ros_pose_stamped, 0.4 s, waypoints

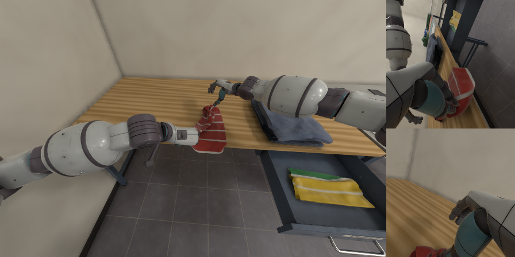R 950 -57 899, 26 42 -87, 86 31 40, 77, tips 21 8 154, 29 107 155, 6 105 155. L 619 67 882, 67 7 -74, -10 100 0, 0, tips 19 -52 154, 29 -65 155, 5 -64 155. Base. Head 5 45. Camera 235 6 1329, 70 6 -71, 9 -100 0
right_pose: {position: {x: 0.9497, y: -0.0566, z: 0.8994}, orientation: {x: -0.529, y: -0.810, z: -0.252, w: 0.006}}
right_gripper: {position: 0.0772}
right_thumb: {thumb_x: 0.0214, thumb_y: 0.0083, thumb_z: 0.1536}
right_index: {index_x: 0.0293, index_y: 0.1065, index_z: 0.1550}
right_middle: {middle_x: 0.0060, middle_y: 0.1051, middle_z: 0.1551}
left_pose: {position: {x: 0.6194, y: 0.0667, z: 0.8823}, orientation: {x: -0.044, y: 0.933, z: 0.018, w: 0.358}}
left_gripper: {position: 0.0000}
left_thumb: {thumb_x: 0.0187, thumb_y: -0.0520, thumb_z: 0.1539}
left_index: {index_x: 0.0295, index_y: -0.0645, index_z: 0.1554}
left_middle: {middle_x: 0.0051, middle_y: -0.0642, middle_z: 0.1552}
base: {forward: 0.0000, left: 0.0000, turn_left: 0.000}
head: {pan: 0.087, tilt: 0.785}

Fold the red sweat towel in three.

right_pose: {position: {x: 0.9512, y: -0.0565, z: 0.9018}, orientation: {x: -0.545, y: -0.803, z: -0.240, w: -0.008}}
right_gripper: {position: 0.0804}
right_thumb: {thumb_x: 0.0216, thumb_y: 0.0079, thumb_z: 0.1532}
right_index: {index_x: 0.0297, index_y: 0.1088, index_z: 0.1546}
right_middle: {middle_x: 0.0058, middle_y: 0.1087, middle_z: 0.1547}
left_pose: {position: {x: 0.6191, y: 0.0673, z: 0.8823}, orientation: {x: -0.045, y: 0.932, z: 0.018, w: 0.358}}
left_thumb: {thumb_x: 0.0248, thumb_y: -0.0844, thumb_z: 0.1403}
left_index: {index_x: 0.0286, index_y: -0.0427, index_z: 0.1458}
left_middle: {middle_x: 0.0065, middle_y: -0.0539, middle_z: 0.1497}
